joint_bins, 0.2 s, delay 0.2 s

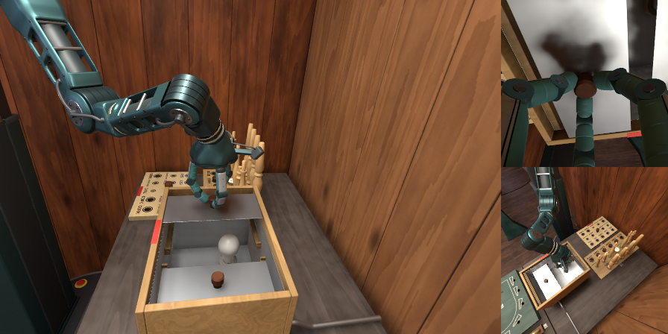R joints 37 31 80 42 -104 107, 498 -222 231, 1 2 -100, -65 -76 -2, 18, tips 0 -17 152, 16 9 151, -14 8 152. Torso joints 779. Base. Camera 486 -723 557, 16 88 -44, 99 -14 8

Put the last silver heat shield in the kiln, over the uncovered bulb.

128 126 115 126 139 118 5 128 128 128 128 128 128 128 128 128 128 128 128 128
